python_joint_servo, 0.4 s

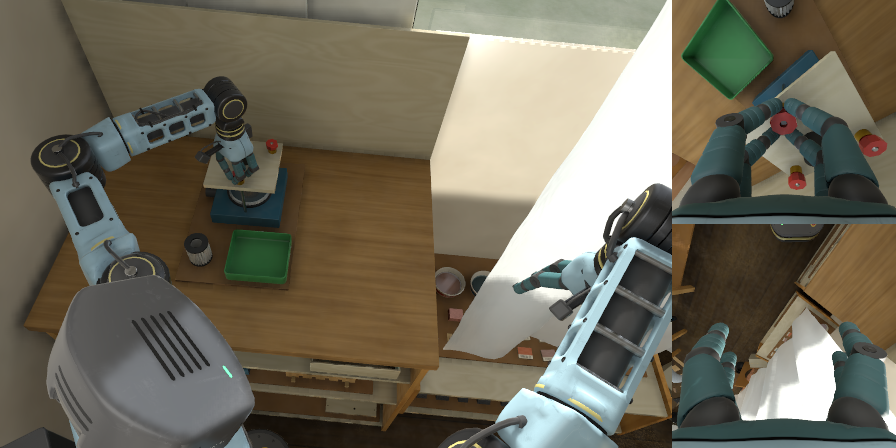R joints 131 -2 -135 30 -34 107 113, 560 -108 475, 0 0 -100, 0 100 0, 112, tips 19 -66 131, 19 66 131, -19 66 131, -19 -66 131. L joints 83 102 -83 98 91 -89 -79, 347 561 205, 0 0 -100, -25 97 0, 1, tips 19 8 132, 19 -9 132, -19 -12 132, -19 9 132. Torso joints 783. Base. Camera 137 -150 1052, 33 46 -82, 86 -51 5
right.servo_j([2.280, -0.028, -2.349, 0.519, -0.585, 1.869, 1.978])
right.gripper.move(0.112)
right.move_thumb(0.019, -0.066, 0.131)
right.move_index(0.019, 0.066, 0.131)
right.move_middle(-0.019, 0.066, 0.131)
right.move_ring(-0.019, -0.066, 0.131)
left.servo_j([1.444, 1.775, -1.450, 1.708, 1.592, -1.561, -1.380])
left.gripper.move(0.001)
left.move_thumb(0.019, 0.008, 0.132)
left.move_index(0.019, -0.009, 0.132)
left.move_middle(-0.019, -0.012, 0.132)
left.move_ring(-0.019, 0.009, 0.132)
torso.move(0.783)
base.move(0.000, 0.000, 0.000)

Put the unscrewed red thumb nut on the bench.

right.servo_j([2.284, -0.027, -2.361, 0.525, -0.574, 1.864, 1.976])
left.servo_j([1.492, 1.772, -1.490, 1.705, 1.587, -1.573, -0.269])
left.gripper.move(0.000)
left.move_thumb(0.019, -0.002, 0.127)
left.move_index(0.019, 0.004, 0.124)
left.move_middle(-0.019, 0.004, 0.125)
left.move_ring(-0.019, -0.006, 0.125)
